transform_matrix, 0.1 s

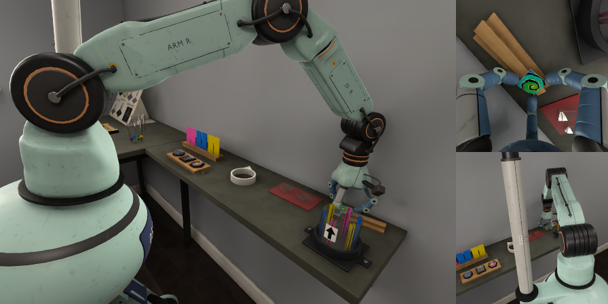R 593 -25 13, 1 -1 -100, -82 57 -1, 47, tips 0 -31 132, 28 16 133, -27 16 133. Base. Camera 98 -463 410, 29 88 -36, 95 -31 1
matrix: -0.572 -0.821 0.008 0.593 -0.821 0.572 -0.008 -0.025 0.002 -0.011 -1.000 0.013; gripper: 0.047; thumb: 0.000 -0.031 0.132; index: 0.028 0.016 0.133; middle: -0.027 0.016 0.133
base: 0.000 0.000 0.000

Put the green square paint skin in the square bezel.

matrix: -0.572 -0.821 0.006 0.593 -0.821 0.572 -0.007 -0.025 0.002 -0.009 -1.000 0.012; gripper: 0.039; thumb: 0.000 -0.027 0.133; index: 0.024 0.014 0.133; middle: -0.023 0.014 0.133
